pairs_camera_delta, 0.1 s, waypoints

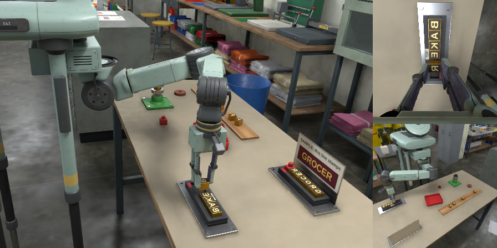R 46 143 958, -6 90 42, -94 9 -32, 28. Base. Camera 612, 5 -90 -42

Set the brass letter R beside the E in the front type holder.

position x=+0 y=+4 z=+3 rotation rx=+0.1 ry=+0.0 rz=-0.3 grip=-9 | base forward=+0 left=+0 turn_left=+0.0
